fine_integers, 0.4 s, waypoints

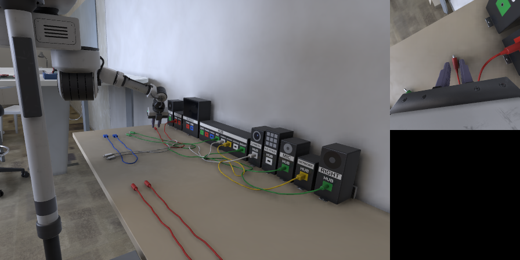R 704 455 30, 10 49 -87, 97 -22 -1, 22. Base. Camera 120 -846 380, 53 81 -25, 84 -54 4
70413,45544,3009,-21551,-17122,-5682,2248,0,0,0

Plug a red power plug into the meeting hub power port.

70467,45723,1695,-21544,-17118,-5697,2303,23,8,-4
